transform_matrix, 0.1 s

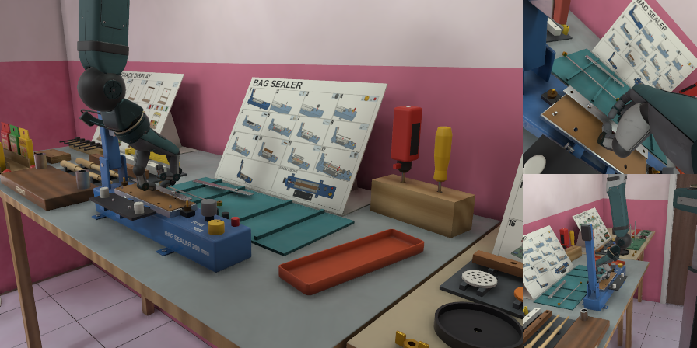R 372 -304 870, 1 4 -100, 65 -76 -3, 4, tips 18 32 107, 18 59 108, 6 44 68. Base. Camera -499 -459 1138, 96 -5 -26, -6 -100 -1
matrix: 0.760 0.650 0.010 0.372 0.649 -0.759 0.045 -0.304 0.037 -0.028 -0.999 0.870; gripper: 0.004; thumb: 0.018 0.032 0.107; index: 0.018 0.059 0.108; middle: 0.006 0.044 0.068
base: 0.000 0.000 0.000

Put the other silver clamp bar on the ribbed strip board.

matrix: 0.759 0.651 0.012 0.372 0.650 -0.759 0.046 -0.304 0.039 -0.028 -0.999 0.872; gripper: 0.001; thumb: 0.018 0.036 0.104; index: 0.019 0.054 0.106; middle: 0.006 0.044 0.066
